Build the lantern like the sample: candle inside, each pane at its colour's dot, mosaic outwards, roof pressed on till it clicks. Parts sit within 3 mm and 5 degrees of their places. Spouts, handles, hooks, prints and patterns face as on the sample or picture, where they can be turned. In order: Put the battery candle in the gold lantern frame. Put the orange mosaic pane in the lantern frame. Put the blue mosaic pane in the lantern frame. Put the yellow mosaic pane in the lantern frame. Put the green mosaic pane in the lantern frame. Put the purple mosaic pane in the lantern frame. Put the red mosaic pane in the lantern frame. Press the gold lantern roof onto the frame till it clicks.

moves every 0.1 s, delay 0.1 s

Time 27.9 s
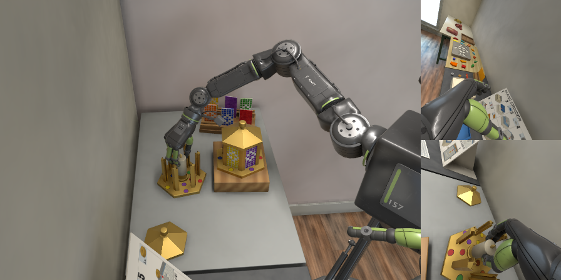C540 R477723484495600503431499427028t515524624i524567626m506567625r490543556l478542551e562643509 L558629325408537507502485599096t515512623i521394624m504394625r487393622l472396602e646632291

R500504499
R501504499
R501504499e499507501
R501504499
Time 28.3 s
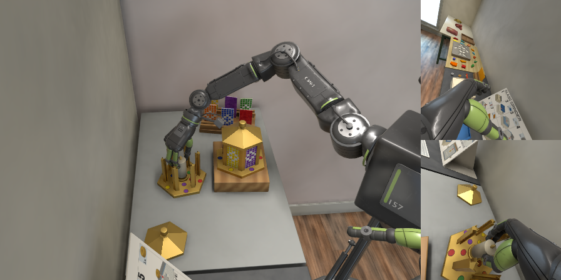C540 R477726484495600503431499427028t515524624i524567626m506567625r490543556l478542551e561645509 L558629325408537507502485599096t515512623i521394624m504394625r487393622l472396602e646632291

R501504500
R501504500
R501504499
R501503499
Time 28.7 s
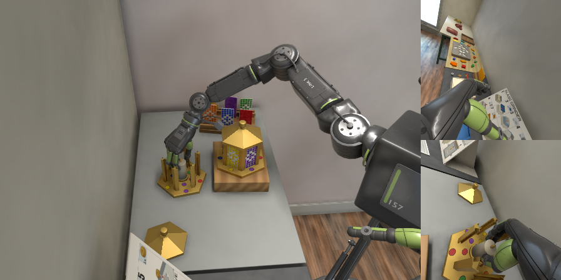C540 R477728484495600503431499427028t515524624i524567626m506567625r490543556l478542551e561647509 L558629325408537507502485599096t515512623i521394624m504394625r487393622l472396602e646632291

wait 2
R501501500t501509498i499495499m500496499
Rt500502500i500499500m500499500
Rt500498500i500502500m500502500
R501500499t500496500i500504500m500504500
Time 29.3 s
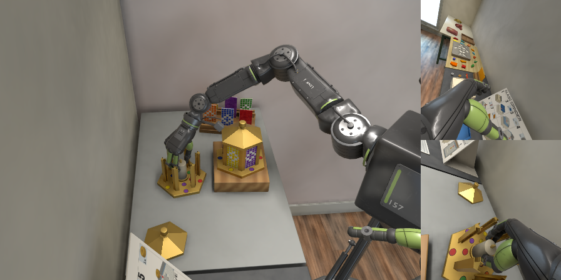C540 R477729484495600503431499427030t515523625i524568626m506568626r490543556l478542551e560647509 L559629325407537507502485599096t515512623i521394624m504394625r487393622l472396602e646632291

R501499499t500493500i500509500m500509500r500499501l500499501
R501495499t500491500i500510500m500510500r501497503
R501485500t500495500i500507500m500507500r500498506l501498505
R501475500t500499500r500499504l501499504
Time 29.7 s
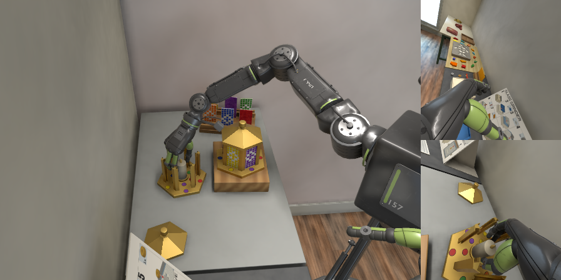C540 R477727484496600503431499427048t515515625i524578626m506578625r490540559l478540553e561646509 L558629325408537507502485599096t515512623i521394624m504394625r487393622l472396602e646632291

R501468499r500500503
R502467500500501499500i499500500r500500502l501499503
R504474506502507497500r500500502
R506482512503514495500r500500502l500499503
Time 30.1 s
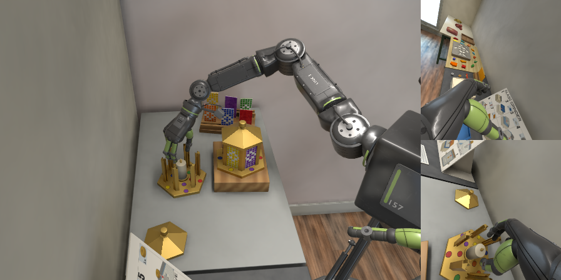C540 R478714485498600504428501431047t515516625i524578626m506578625r490540563l479539557e565640509 L559629325407537507502485599096t515512623i521394624m504394625r487393622l472396602e646632291

R509486519504522493500r500500502l500500502
R512489524504528492500r500500502e503463486
R513491527504530491500r500500502e499462482
R513492528503531491500l500500501e496467480
